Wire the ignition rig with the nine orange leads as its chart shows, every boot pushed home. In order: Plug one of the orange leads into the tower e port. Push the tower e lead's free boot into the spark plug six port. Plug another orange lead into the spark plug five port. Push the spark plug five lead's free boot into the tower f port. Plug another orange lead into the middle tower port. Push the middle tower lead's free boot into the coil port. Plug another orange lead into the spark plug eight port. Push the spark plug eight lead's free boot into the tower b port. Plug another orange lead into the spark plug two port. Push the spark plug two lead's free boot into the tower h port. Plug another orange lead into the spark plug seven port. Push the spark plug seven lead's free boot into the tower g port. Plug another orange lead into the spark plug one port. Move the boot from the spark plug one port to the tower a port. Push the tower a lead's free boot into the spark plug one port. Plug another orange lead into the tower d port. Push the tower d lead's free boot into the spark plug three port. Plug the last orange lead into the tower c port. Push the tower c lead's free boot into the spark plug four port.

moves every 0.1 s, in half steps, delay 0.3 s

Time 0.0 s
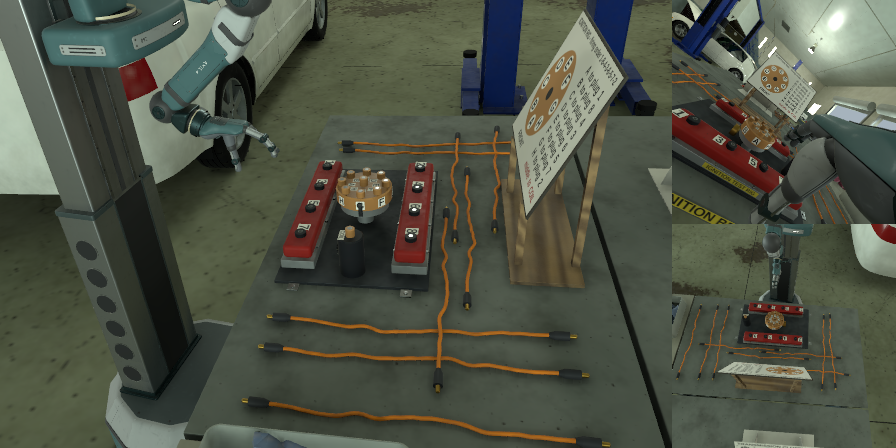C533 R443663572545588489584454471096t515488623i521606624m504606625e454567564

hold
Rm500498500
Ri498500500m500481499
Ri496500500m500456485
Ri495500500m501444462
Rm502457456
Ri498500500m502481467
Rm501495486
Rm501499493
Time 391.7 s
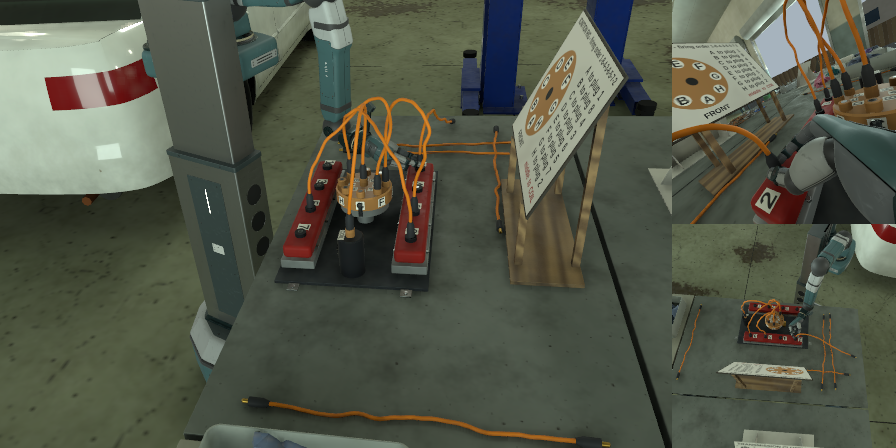C533 R541685595592540500502494400002t518534624i516558625m507545563e488580626

Rt500493500i499507499m500500502
Rt499493500i499507499m500498507
Ri499506500m500499505
Rt499498500i500502500m500499507
Rm500501504
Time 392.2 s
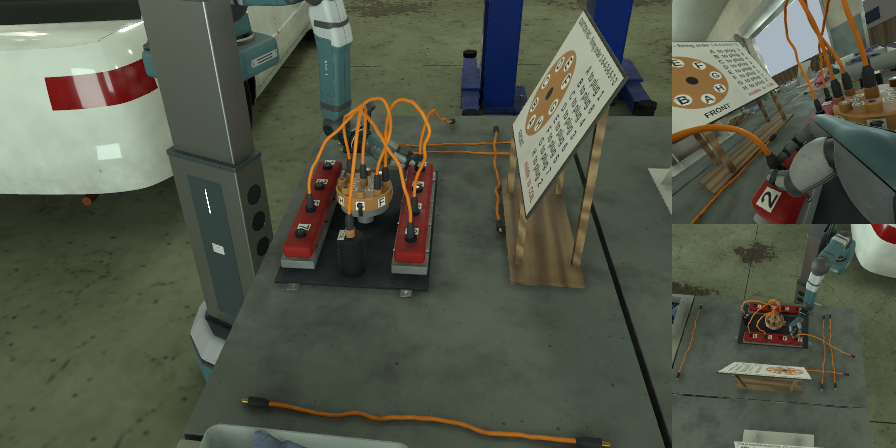C533 R541685596591541500503495400011t517529624i516564625m507545564e488579627

Ri500499500
R497498500t499499500i500500501m500499503
R487492502m500499503
R478484507501502499500m500500502
R468478520505504494500m500500501
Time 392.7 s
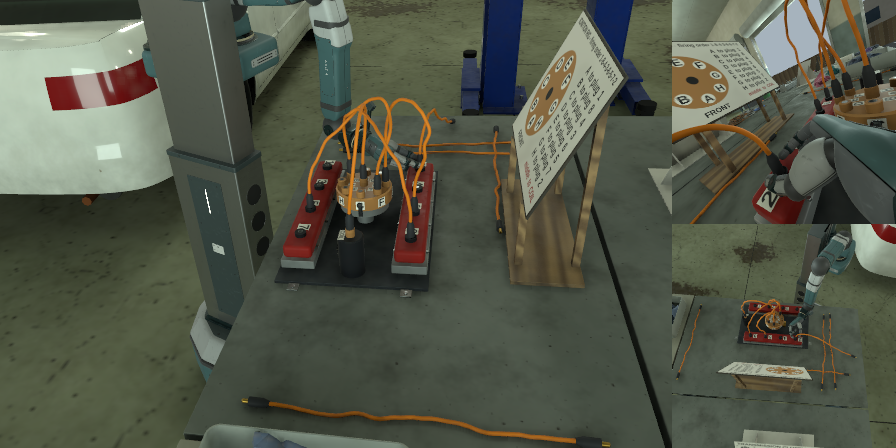C533 R541685596591541500503495400016t516525624i515568625m507544571e488579627

R464480537508502491500
R479492565508494494500
R503500589506484503500
R521492608497474521500
R527478616486464539500
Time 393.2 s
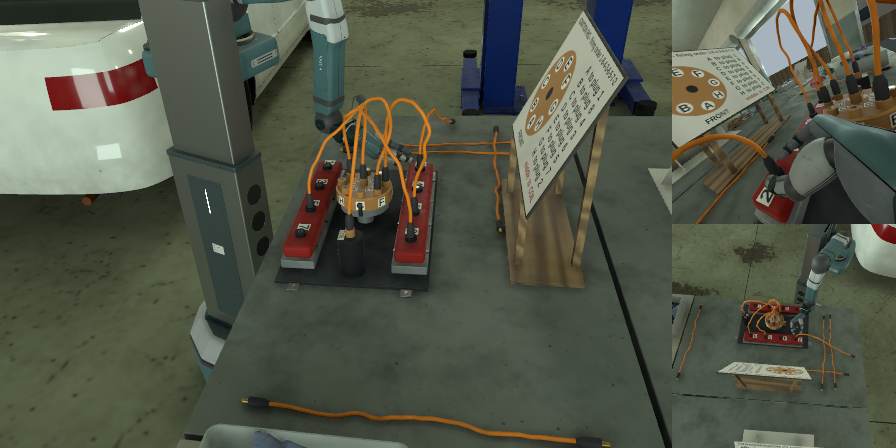C533 R534680601593537501501499400016t515525624i515569626m507543574e488576628

R526470620480456546500
R526470620477452547500
R528478625475448542500
R531486630475446537500
R535498631478446531500
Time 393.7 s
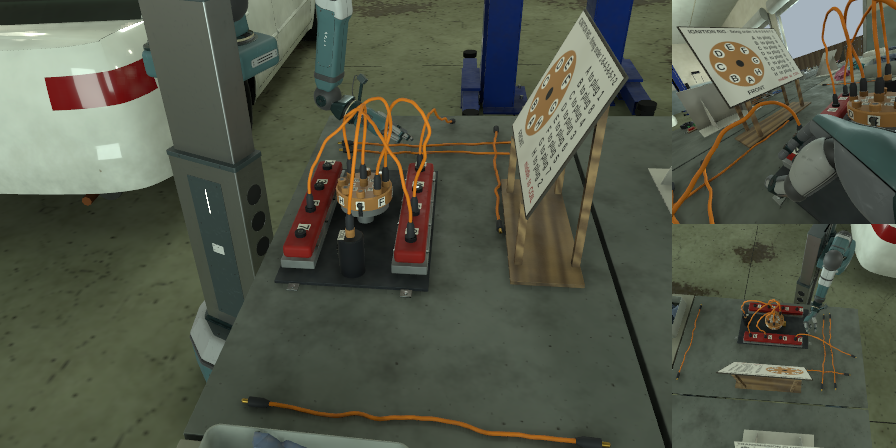C533 R538677630576561521530495405016t515525624i515569626m507543574e491559645

R542506629479448527500
R555514625481450521500
R567520620484454518500
R582526609485460516500
R596528597487464515500
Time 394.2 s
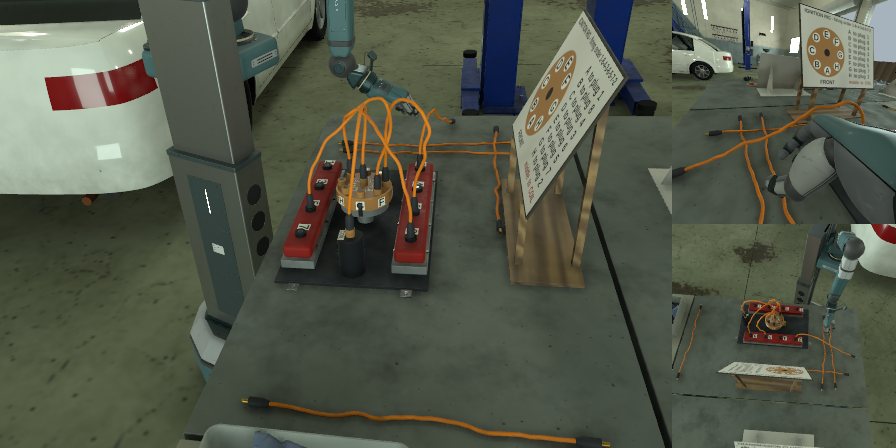C533 R544677658545583532567492427016t515525624i515569626m507543574e492549662

R605528584488470513500
R610530572489476512500
R604530558493480510500
R595530547495484509500
R578528535495488506500
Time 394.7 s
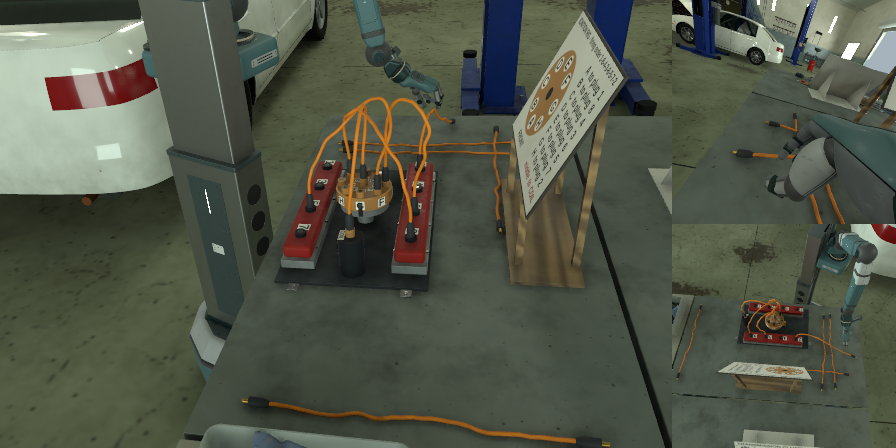C533 R565684684521592532589495455016t515525624i515569626m507543574e497555677

R564528525496492504500
R543526515
R525522509500498500500
R509514502
R503504500
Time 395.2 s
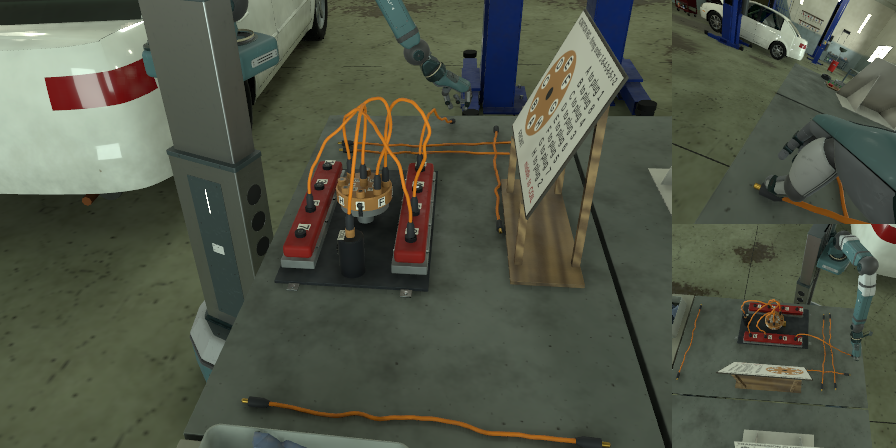C533 R587691695510595529594501467016t515525624i515569626m507543574e503570683

R501500499500500500500
hold
hold
hold
hold
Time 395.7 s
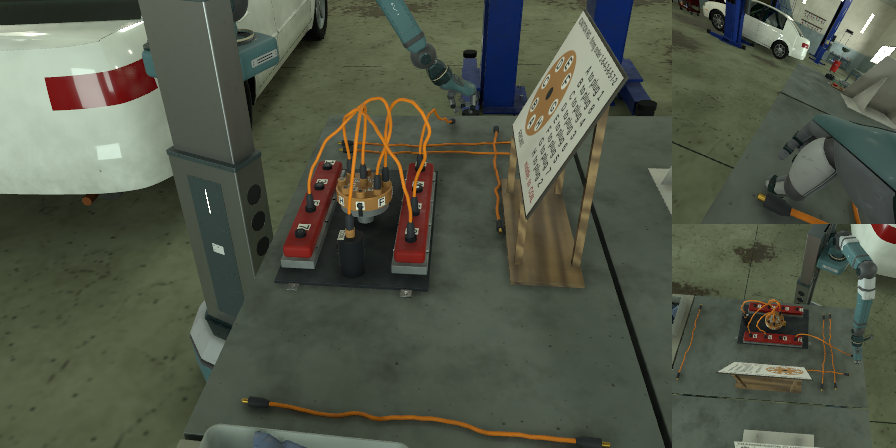C533 R590695696509595529595501468016t515525624i515569626m507543574e505574684

R490502496
R478504494
R467506492500500497500
R460512491
R466522490500502497500
R477530493
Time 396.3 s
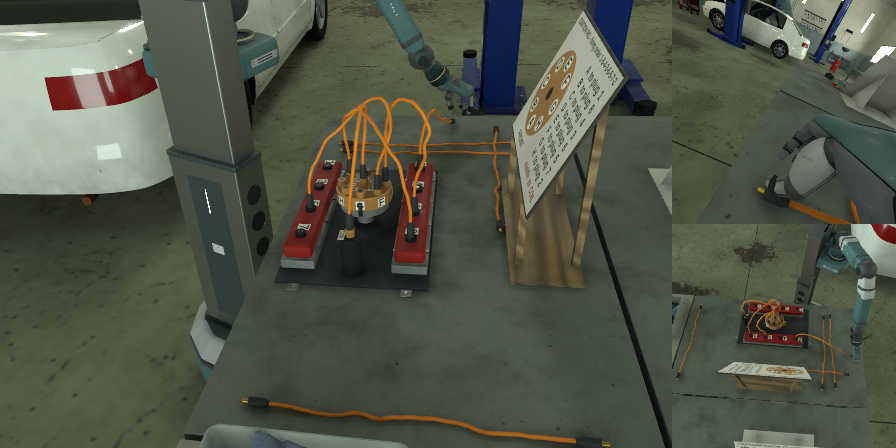C533 R587695695509595529595501468016t515525624i515569626m507543574e505573684

R489530498
R496522499
R500512500
hold
hold
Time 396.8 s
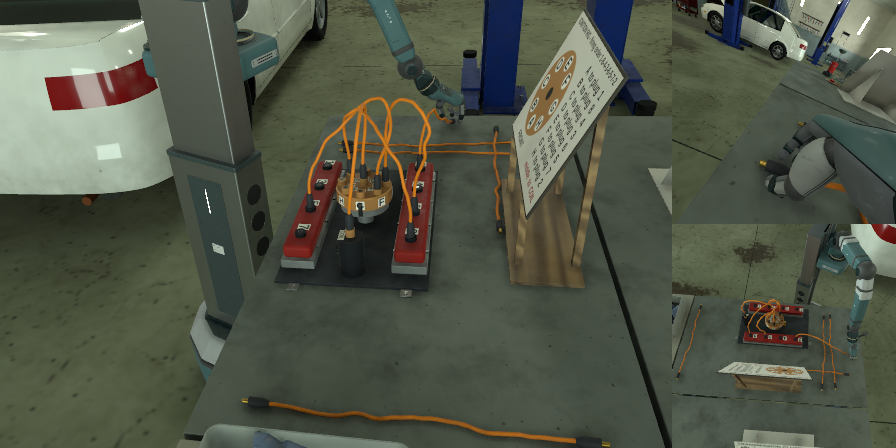C533 R581701694511595529594499467016t515525624i515569626m507543574e505574683

R500498500
Rt500504500i500493499
hold
Ri500493500
Rt500503500i500495500
Rt500503500i501495500
Ri501494500
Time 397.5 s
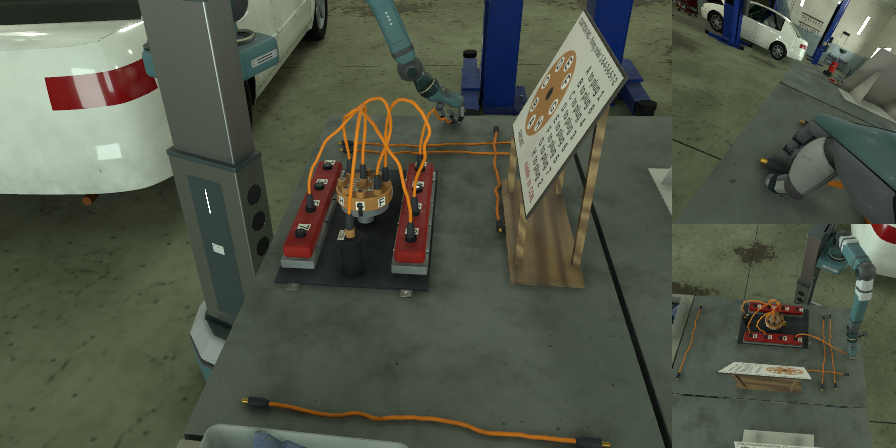C533 R581702694511595529594499467010t515528624i515563625m507543574e505576683

Rt500503500i500498500
Rt501510498i502489496m500500499
Rt502522492i504478489m500500497
Rt503531486i506469483
Ri505471484m500500497
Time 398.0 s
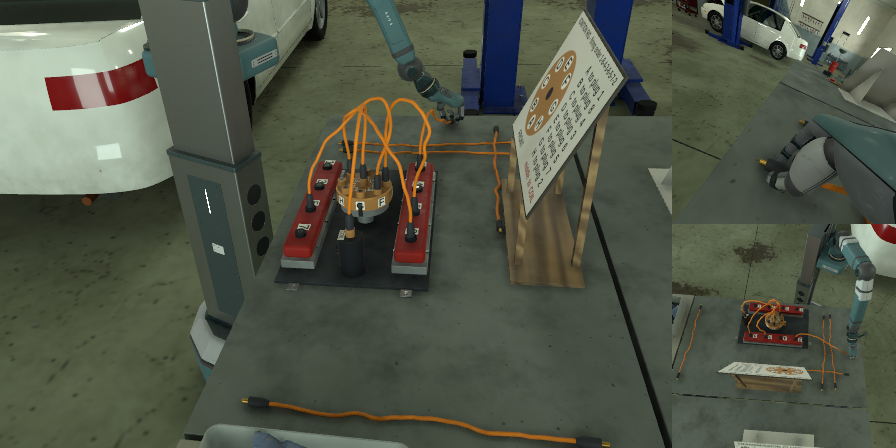C533 R581702694511595529594499467006t515530624i516558626m507543574e505576683

Rt504531486i506470484m500500497
Rm500500497
Rm500500497
hold
R500500500t504530487m500500497
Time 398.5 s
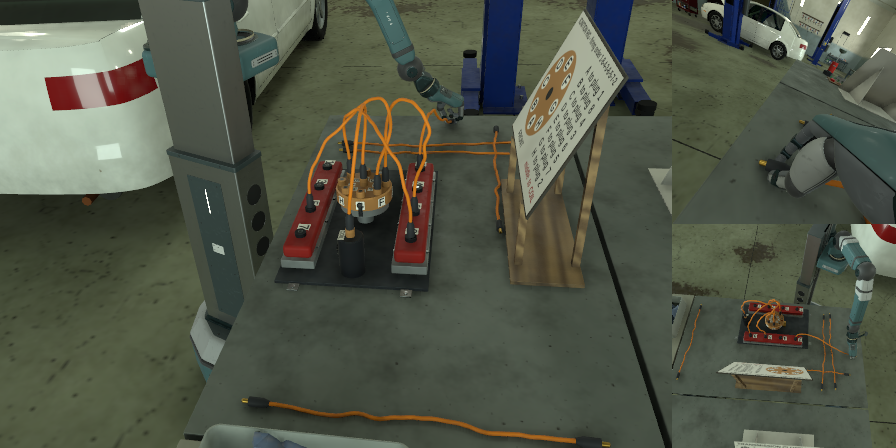C533 R581702694511595529594499467003t515532623i517556625m507544570e505576683

R500502500
hold
Rm500500497
R500502500
hold
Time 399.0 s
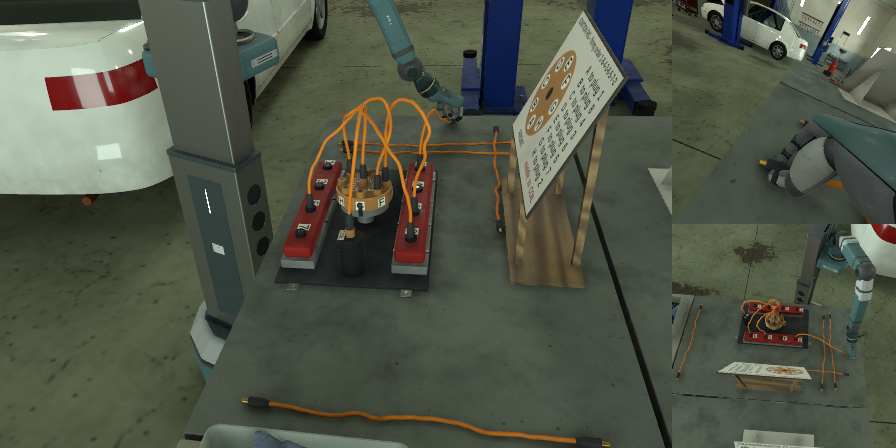C533 R581702694511595529594499467003t515532623i516557625m507544566e505576683

Rm500501499
hold
hold
R500490500
R497478500
R491460498499498501500
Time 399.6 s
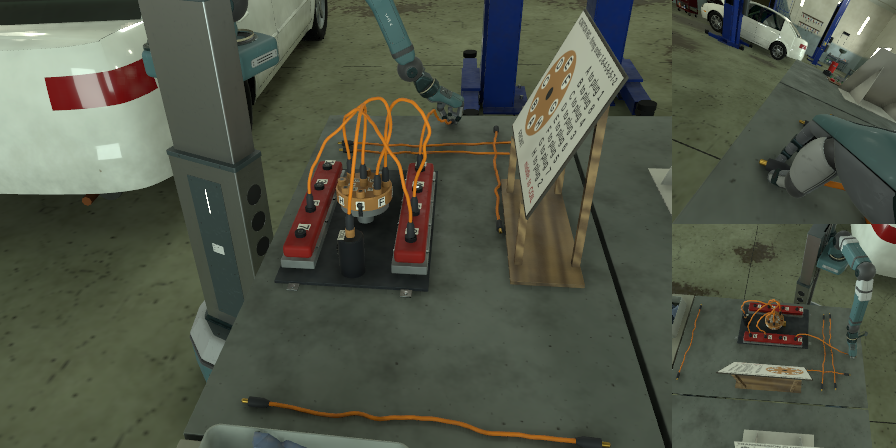C533 R581702694511595529594499467003t515532623i516557625m507545563e505576683

R483446495496496504500
R472432489492492506500
R459424482489490509500
R444416476485484514500
R432412471481480518500
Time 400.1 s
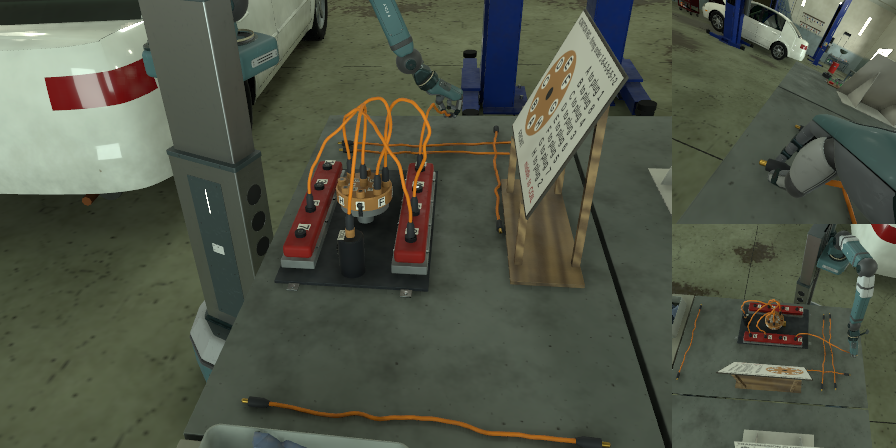C533 R578693693509596527595500469004t515532623i516557625m507545563e502565682

R423414463478474521500
R418420456476472521500
R417424452476468521500
R418428448476466524500
R418432442477464525500
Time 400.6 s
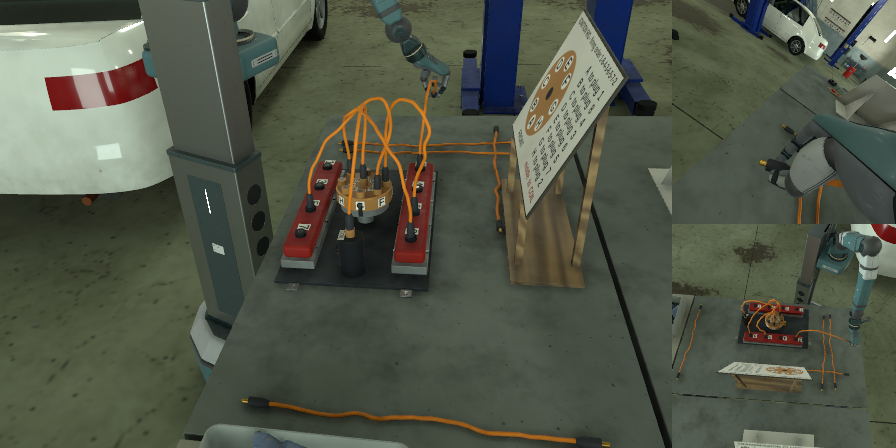C533 R564674686495599514598507482004t515532623i516557625m507545563e491545680

R417436436477462525500
R421444435481464524500
R428452433484468523500
R441464437490474520500
R452474443492480517500
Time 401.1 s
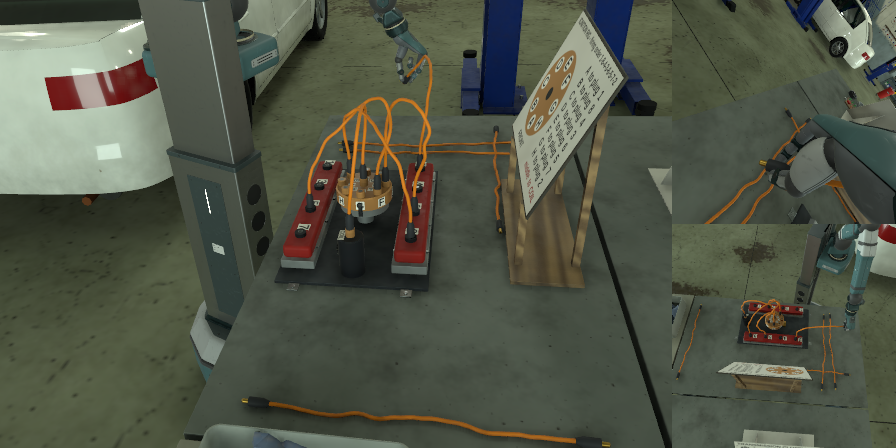C533 R542656671477597489597524509004t515532623i516557625m507545563e473527675

R465482452494486513500t505530487
R475488462496490510500
R486494477
hold
hold
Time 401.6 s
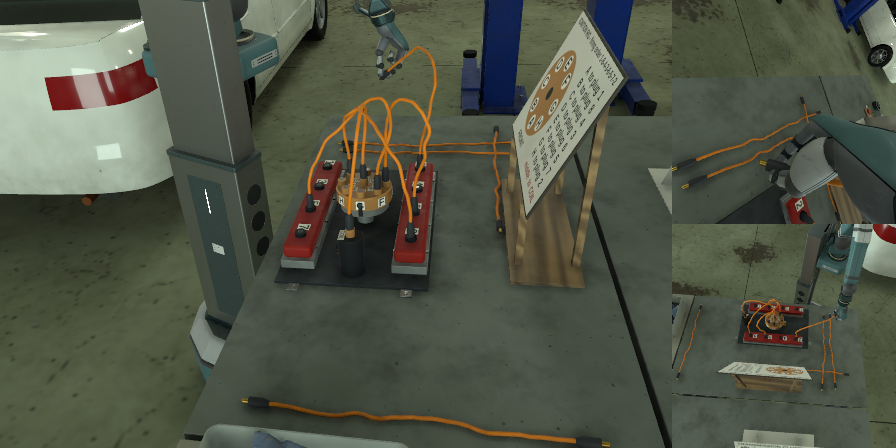C533 R526646656466590473587541527004t515532623i516557625m507545563e462521670

hold
hold
hold
R500500497
hold
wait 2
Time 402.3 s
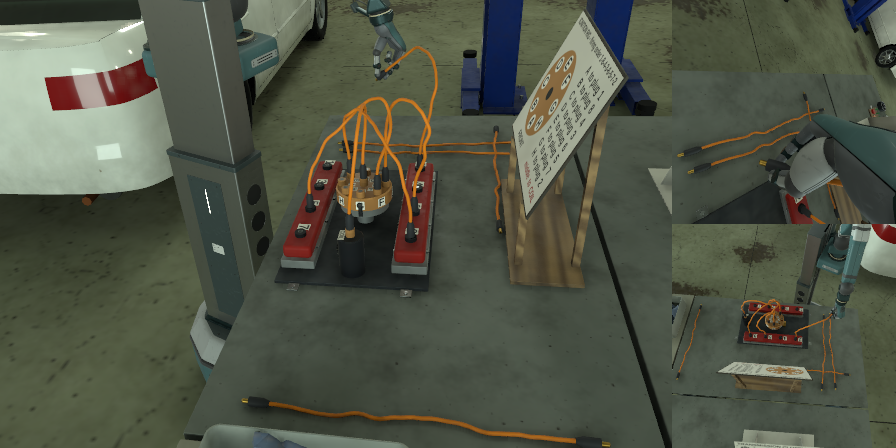C533 R525646654465589473586543527004t515532623i516557625m507545563e462521670

hold
R499500499 B499500501
B495500503
B489500507
B481500511
B474500514
B468500517
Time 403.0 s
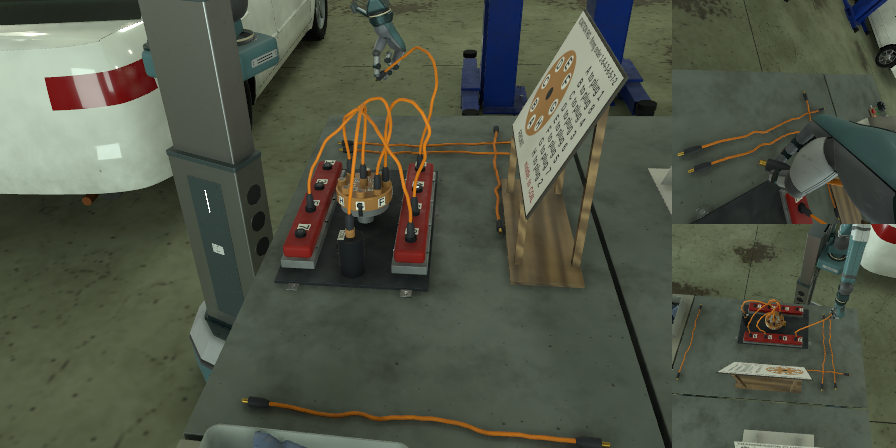C533 R524646653465589472586543528004t515532623i516557625m507545563e461521668

B463499521
R500500500 B457499525
B451499526
B445499528
B441498532
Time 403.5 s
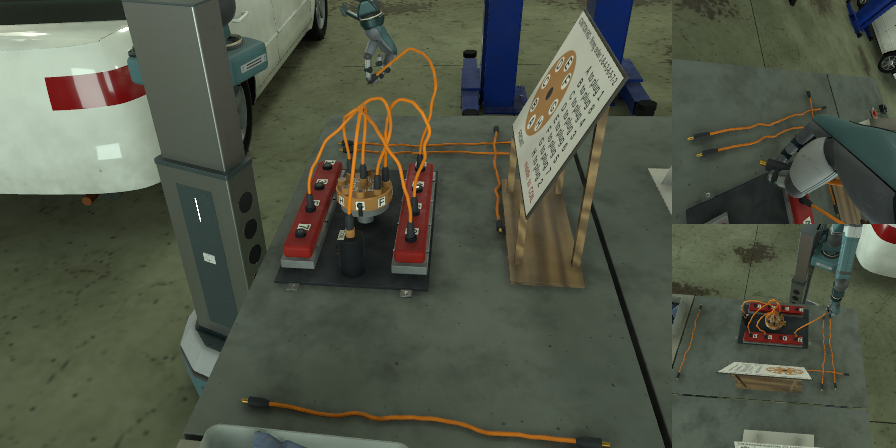C533 R518646647466589470585543532004t515532623i516557625m507545563e454521660

R500500500t506531486i506470484 B437498535
B433498536
R500500500 B430498537
B428497539
B426497540
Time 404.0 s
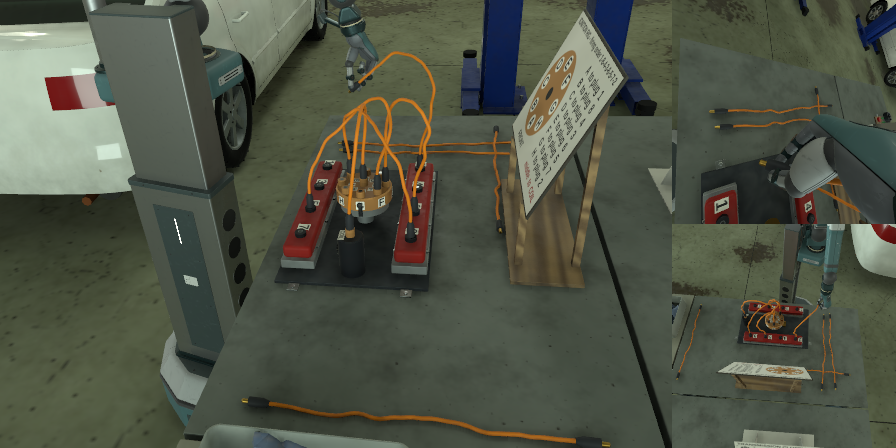C533 R505646634470589467580543541004t515532623i516557625m507545563e440521640

B424497540
B424497540
B423497541
B424497541
B425497540
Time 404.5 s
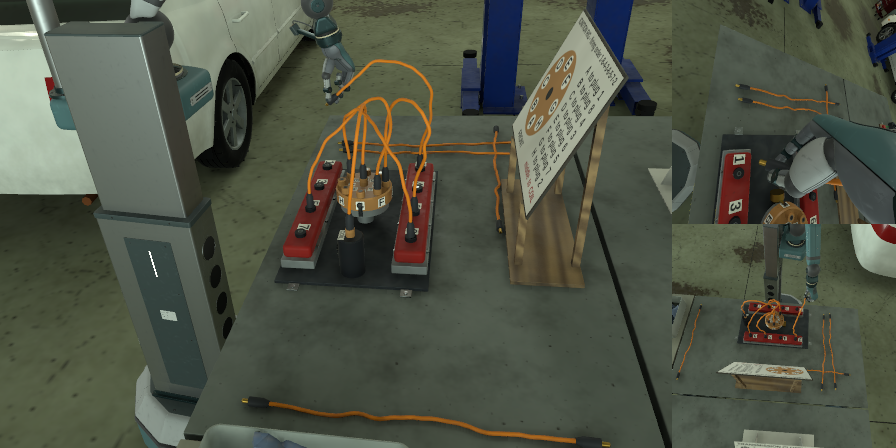C533 R490646615475589463574543552004t516532623i516557625m507545563e425521611

B426497539
B428497538
B431497536
B435498534
B438498532
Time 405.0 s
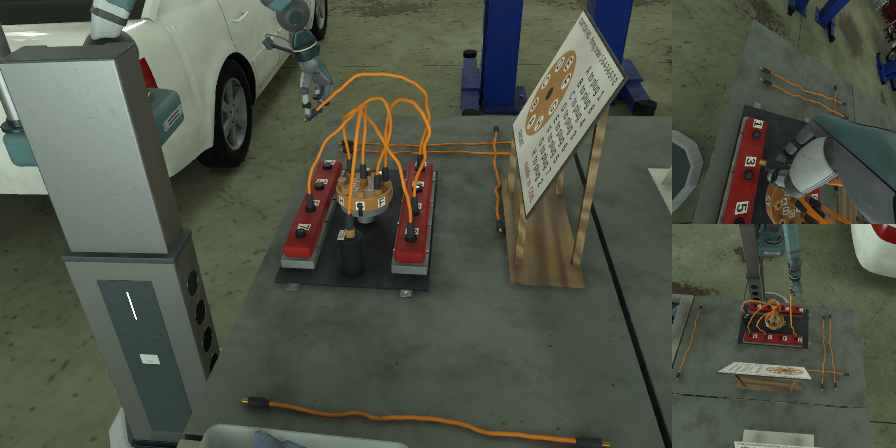C533 R476646590481589459564543564004t516532623i516557625m507545563e412521573

B443498531
B448498528
B453499524
B459499521
B465499519
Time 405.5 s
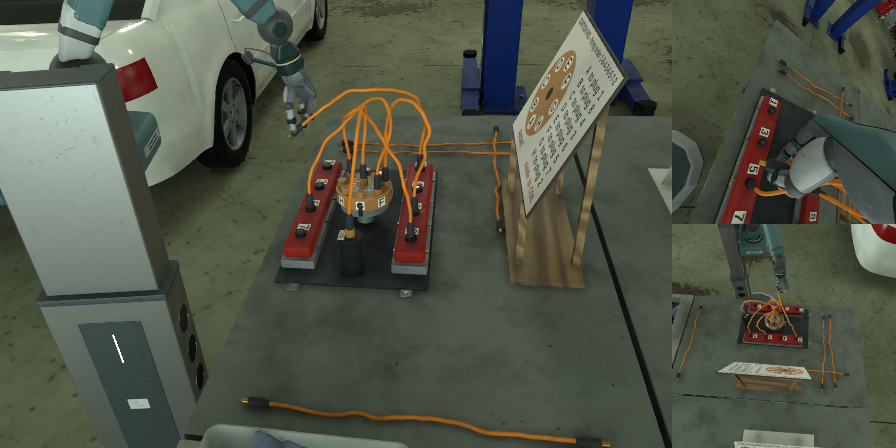C533 R470646571486589458557542571004t516532623i516557625m507545563e408521551

B471499516
R501500501 B477499511
B484499507
B491499504
hold
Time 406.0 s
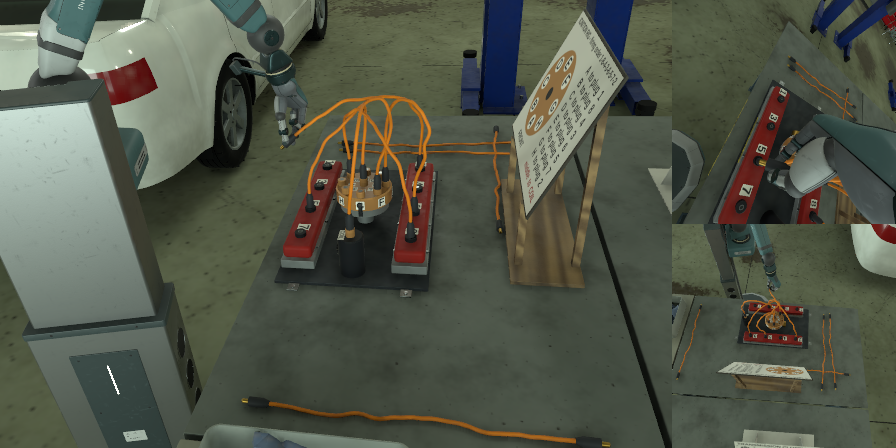C533 R466646558489589457551542575004t516532623i516557625m507545563e407521533

hold
hold
hold
hold
hold
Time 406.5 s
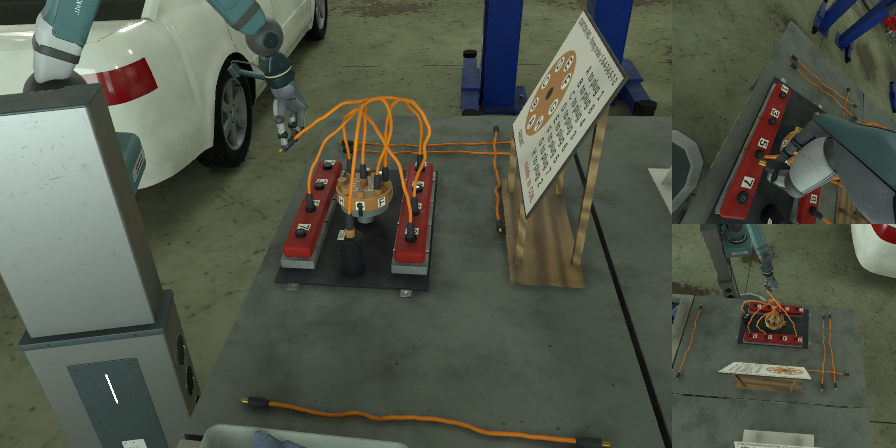C533 R466646555489589456550543575004t516532623i516557625m507545563e407521529

hold
hold
hold
B500500500
R500500497
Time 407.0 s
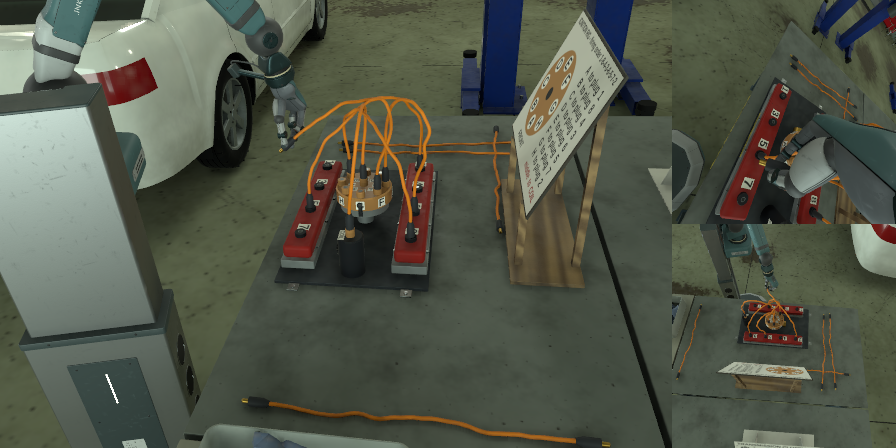C533 R466646555490589456550543575004t516532623i516557625m507545563e407521529

R498502487500494494500
R497506476501488487500
R499514462501478474500
R508522456502472462500
R522530463502470450500
R537534477501472445500
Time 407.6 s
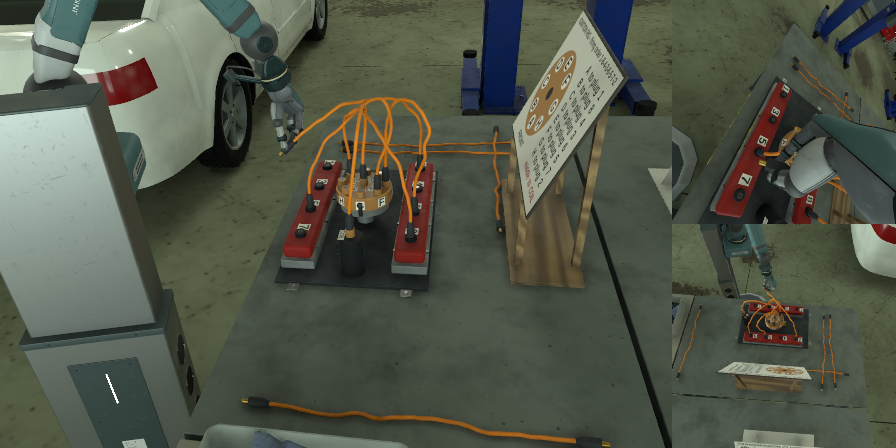C533 R466647552498590456548539578004t516532623i516557625m507545563e406520528

R548534492501478445500
R551532506501482448500
R553530516503484452500
R554528521502488456500
R554524527502490462500
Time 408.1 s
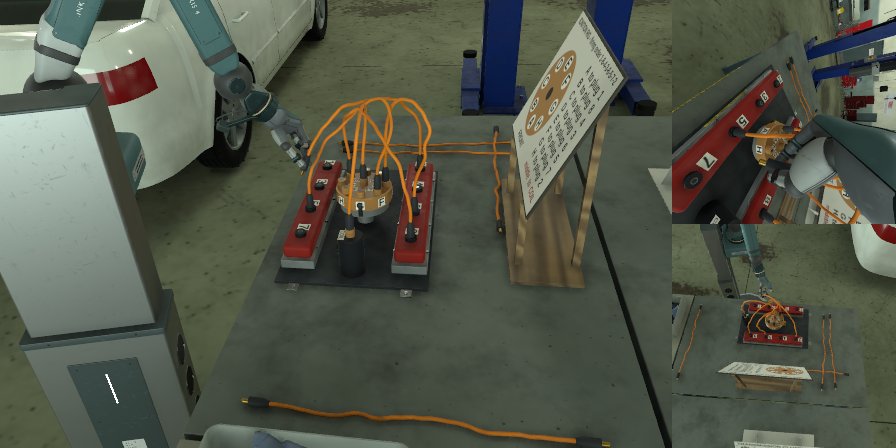C533 R476655547546580462541518589004t516532623i516557625m507545563e410522527

R550524531504492469500
R543530530504494474500t503532486i506468483
R532536524503496481500
R519534515502498489500
R507528507
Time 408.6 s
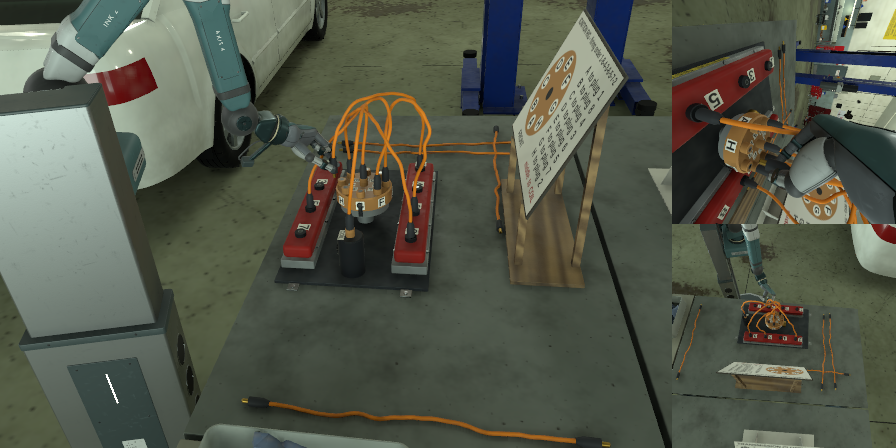C533 R492661554575560471535502594003t516532623i516557625m507545563e429539535

hold
hold
hold
R500502500
hold
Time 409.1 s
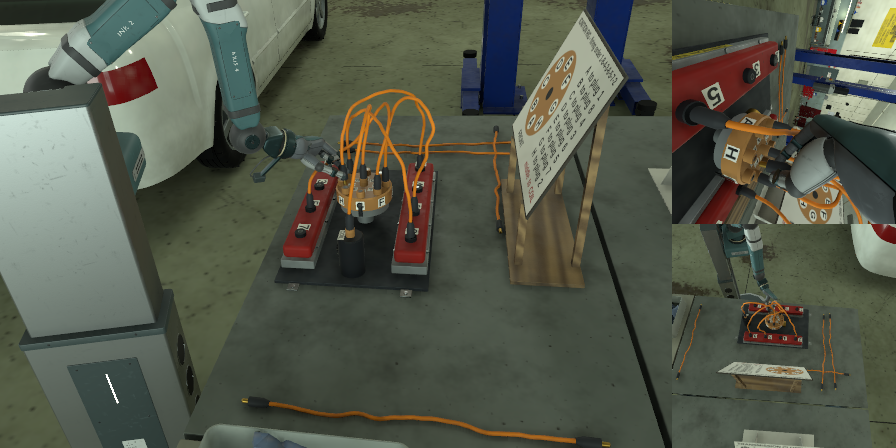C533 R494667556578556472534499594003t513532623i516557625m507545563e434547538

hold
hold
hold
R500500500507504501500
R503500500514508505500
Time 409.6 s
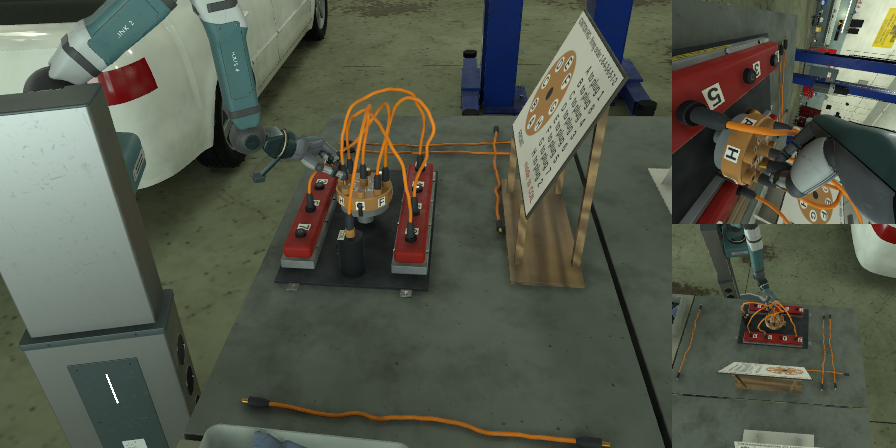C533 R494667556578556472534499594003t513533623i516557625m507545563e434547538

R503502500519510506500
R504502501519510506500
R504502501519512506500
R506502500517510505500
R503504497510506504500
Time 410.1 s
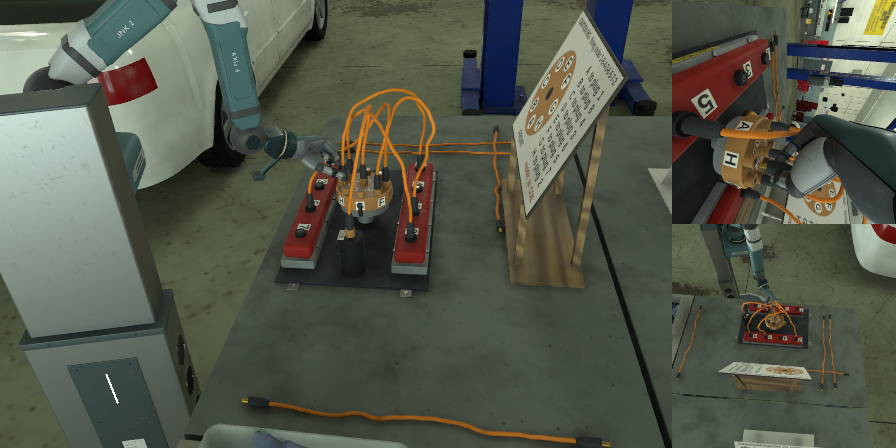C533 R494667556574562474540491591003t512533623i517557625m507545563e435547538

R501504499
R500504500
R500506500500500500500
R500506500
R500506497
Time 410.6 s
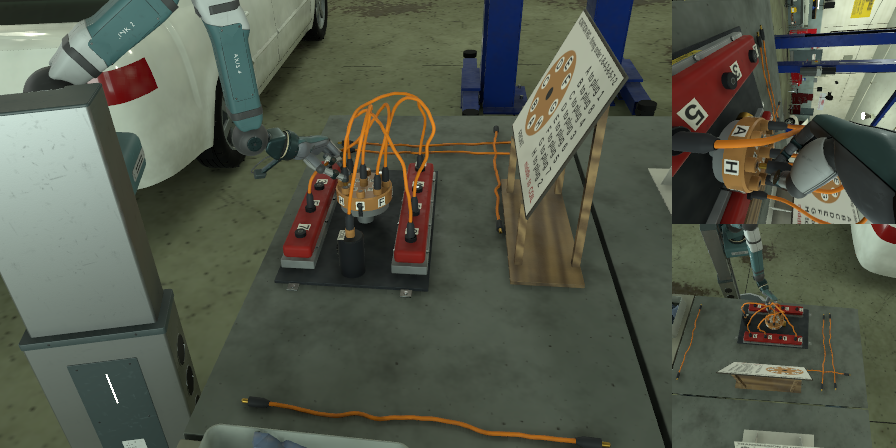C533 R495668556571567476545484588003t512533623i517557625m507545563e435548537

R500506497
R500506500
R500506500
R500506500
hold
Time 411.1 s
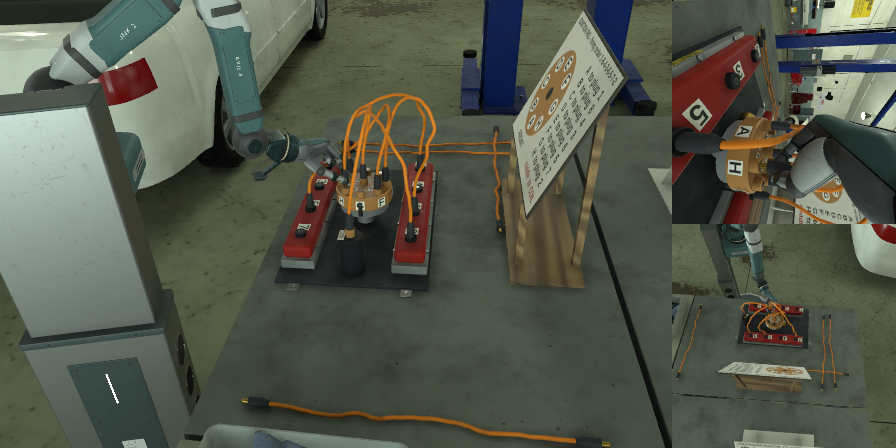C533 R495670556571567476545484588003t512533623i517557625m507545563e436549538

hold
hold
R500508497t508530488i506468484
R498512496
R498514496t508529489i506469485
R498514496
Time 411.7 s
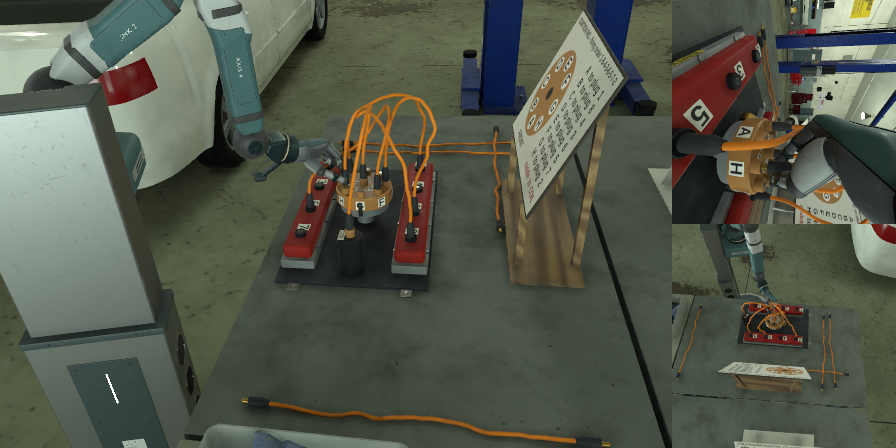C533 R495670556571566476545483588003t511533623i516557625m507545563e437550538

R498514496t507529489
R498516496
R500516497
R500518497
hold
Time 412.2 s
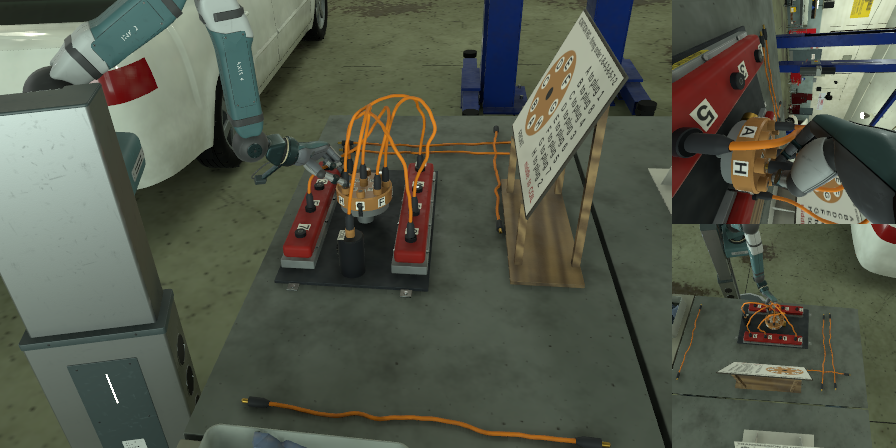C533 R495672556571566476545483587002t510534623i516558626m507545563e438551538

hold
hold
R500512497
R501508499
R501504499
R501500499
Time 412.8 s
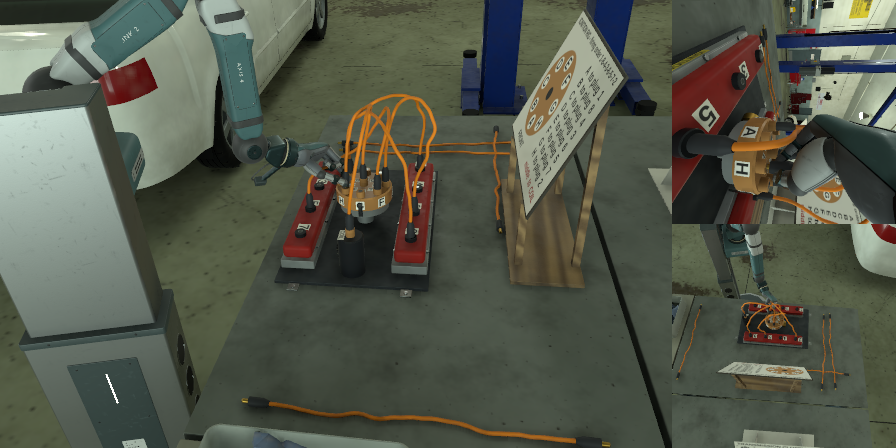C533 R495672556571566476545482587002t509535623i516558626m507545563e438552538

R501498499
R501498499
hold
hold
R500500497
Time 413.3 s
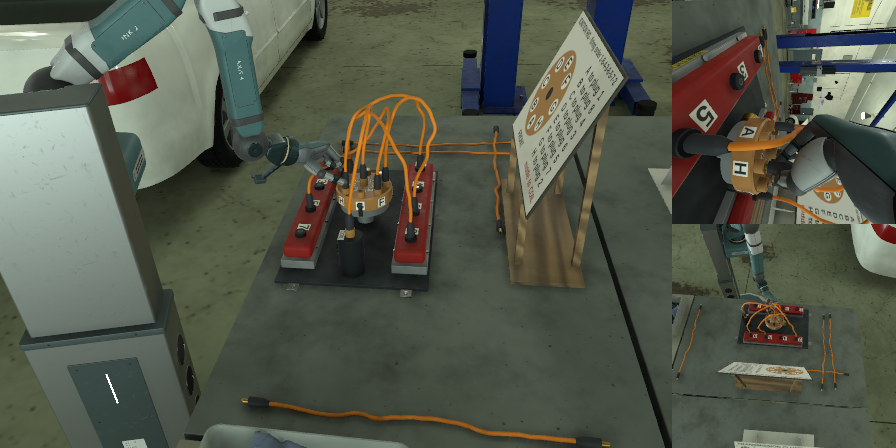C533 R495671556571567476545483588003t511533624i516557626m507545563e437550538

R498500496
R497500495
R498504496
R497508497
R497510497500500500500
R498514496
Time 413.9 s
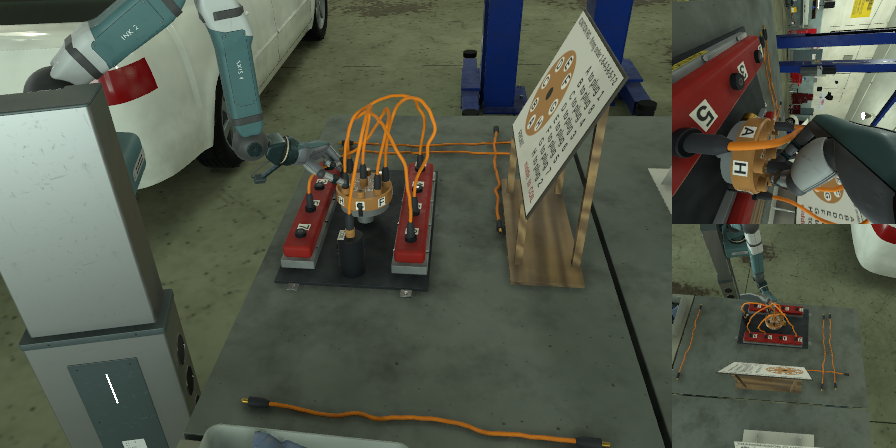C533 R494671556571567476545483588003t511533624i516557626m507545563e437550538

R497516495
R496520496
R497522497
hold
hold
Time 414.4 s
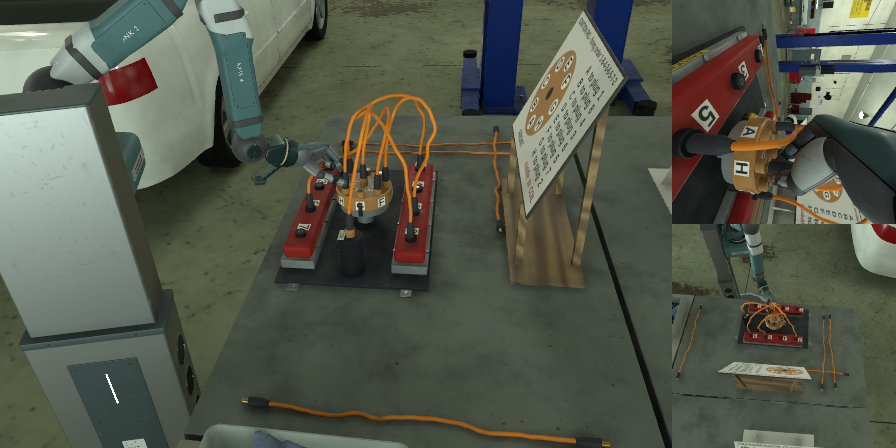C533 R494672556571566476545482587002t510534624i516558626m507545563e438552538

R498514496
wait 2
R498506496t508525490i506470486
R498500496t507512496i503485494m500499504
R498500496t505497500i500503498m499499509
Rt504492501i499509499m499500507
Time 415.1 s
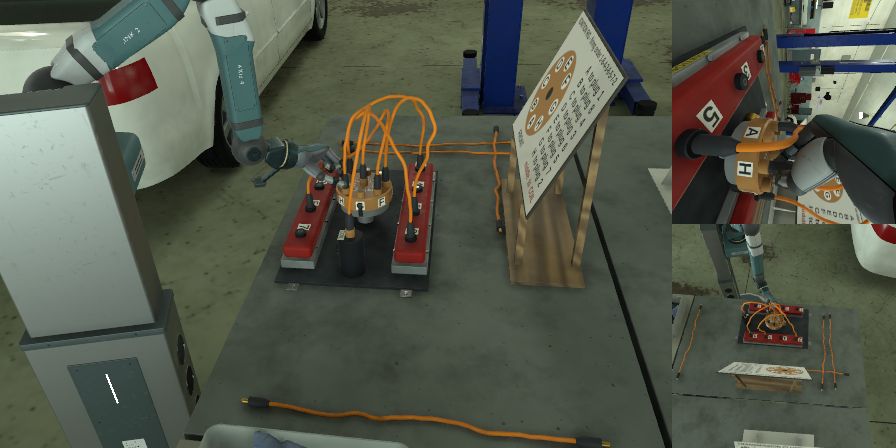C533 R494673556571566476545482587002t510534624i516558626m507545563e438553538

R497500497t505491501i499510499m500500504
Ri499508499m500500502
Rt501497500i500506500m500500502
Rt499500500m500500502
Ri500502500m500500502
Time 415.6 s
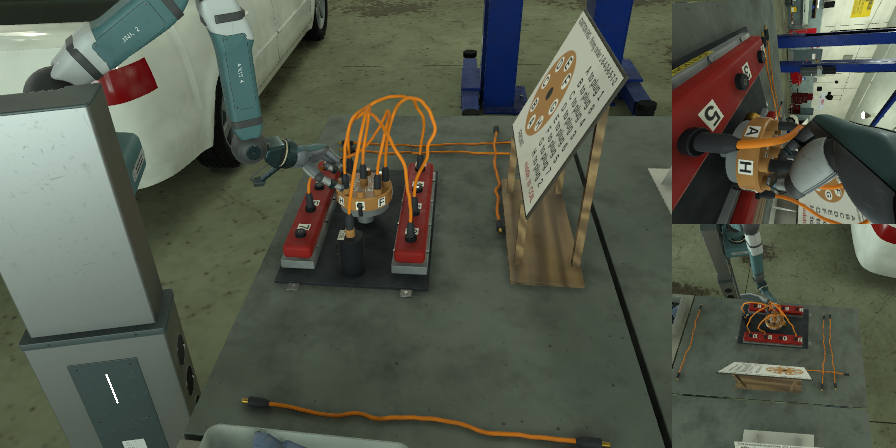C533 R494673555571567476546483587015t516526625i515568625m506544571e438552538

hold
Rt500499500
R492492500
R480484501499498501500i499500501
R465472506497494503500i499499501
R452464511493490505500
R440456519488486508500i500498500
